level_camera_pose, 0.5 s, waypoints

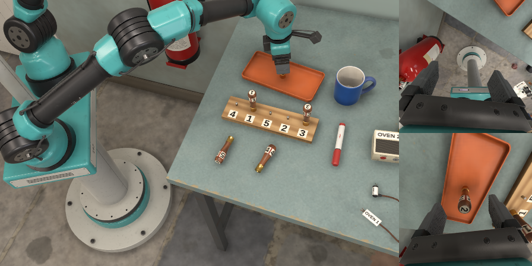R 88 1051 858, 8 100 -1, -5 0 -100, 81. L -138 917 1011, 0 100 0, -7 0 -100, 94. Camera 1149, -13 85 50, 99 15 0
R522763465508600499495500400081 L466729503500600500493500400094

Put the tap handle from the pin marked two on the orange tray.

R521743465508600500495501400094
